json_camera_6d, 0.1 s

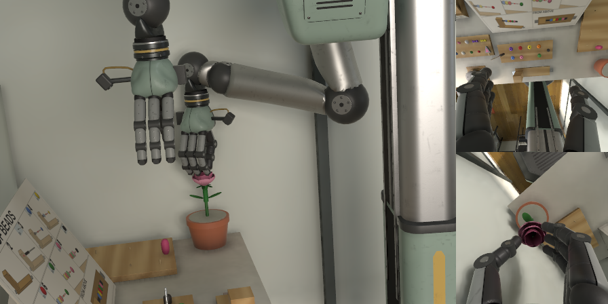R -59 32 1569, 9 97 22, -43 23 -87, 38, tips 0 -27 145, 23 24 147, 0 28 147, -23 25 146. L -113 -14 1121, 9 97 23, 3 -23 97, 126, tips 0 76 145, 23 -74 147, 0 -74 147, -23 -74 147. Base. Camera 589, -8 -97 -23
{"right": {"position": [-0.059, 0.032, 1.569], "rotation": [0.897, 0.019, -0.442, -0.434, 0.235, -0.870], "gripper": 0.038, "thumb": [0.000, -0.027, 0.145], "index": [0.023, 0.024, 0.147], "middle": [0.000, 0.028, 0.147], "ring": [-0.023, 0.025, 0.146]}, "left": {"position": [-0.113, -0.014, 1.121], "rotation": [-0.996, 0.076, 0.049, 0.030, -0.233, 0.972], "gripper": 0.126, "thumb": [0.000, 0.076, 0.145], "index": [0.023, -0.074, 0.147], "middle": [0.000, -0.074, 0.147], "ring": [-0.023, -0.074, 0.147]}, "base": [0.000, 0.000, 0.000]}

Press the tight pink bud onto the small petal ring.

{"right": {"position": [-0.059, 0.031, 1.568], "rotation": [0.897, 0.019, -0.442, -0.434, 0.235, -0.870], "gripper": 0.037, "thumb": [0.000, -0.028, 0.145], "index": [0.023, 0.027, 0.147], "middle": [0.000, 0.026, 0.147], "ring": [-0.023, 0.026, 0.146]}, "left": {"position": [-0.113, -0.014, 1.121], "rotation": [-0.996, 0.075, 0.049, 0.030, -0.233, 0.972], "gripper": 0.126, "thumb": [0.000, 0.076, 0.145], "index": [0.023, -0.074, 0.147], "middle": [0.000, -0.074, 0.147], "ring": [-0.023, -0.074, 0.147]}, "base": [0.000, 0.000, 0.000]}
